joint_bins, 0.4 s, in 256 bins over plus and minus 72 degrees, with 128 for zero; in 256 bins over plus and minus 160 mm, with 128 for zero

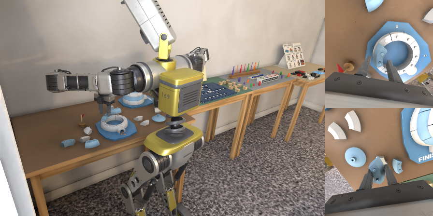R joints 89 64 -106 128 -102 77 -7, 331 -238 106, 0 -1 -100, 96 -30 0, 32. L joints 81 35 -100 109 77 -78 6, 393 109 78, 1 0 -100, -94 -34 -1, 43. Torso joints 400. Base. Camera -666 698 701, 64 -63 -44, -69 -73 5

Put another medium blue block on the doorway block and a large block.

125 88 134 113 131 131 166 61 131 164 122 163 122 128 98 124 127 128 128 128
